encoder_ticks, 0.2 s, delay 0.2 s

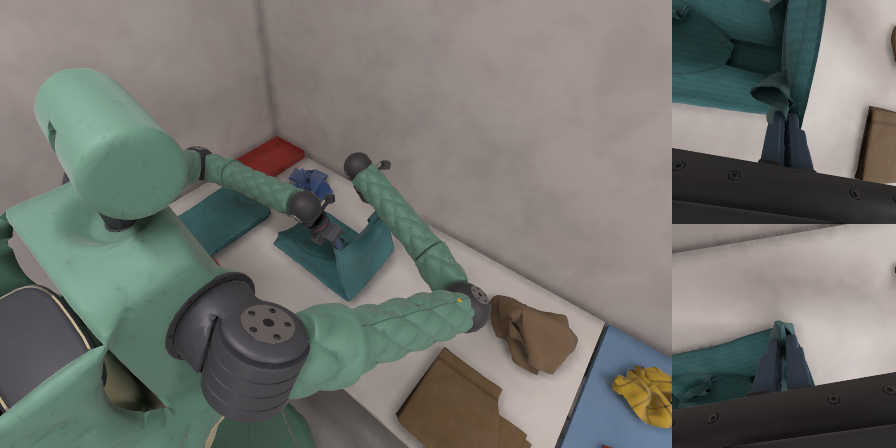R joints 59 21 -72 102 36 -108 67, 777 8 249, 36 -26 -90, -5 -97 26, 7. L joints 53 39 -77 135 40 -86 89, 548 8 248, 36 -25 -90, -5 -97 25, 3. Torso joints 865. Base. Camera -3 -470 1124, 51 45 -73, 66 -75 0
2723,2287,1233,3210,2461,815,2809,7,2653,2489,1172,3587,2504,1067,3056,3,865,0,0,2048

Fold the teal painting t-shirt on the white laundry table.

2740,2183,1202,3127,2439,780,2832,8,2621,2631,1202,3619,2531,1191,2992,1,866,0,0,2048
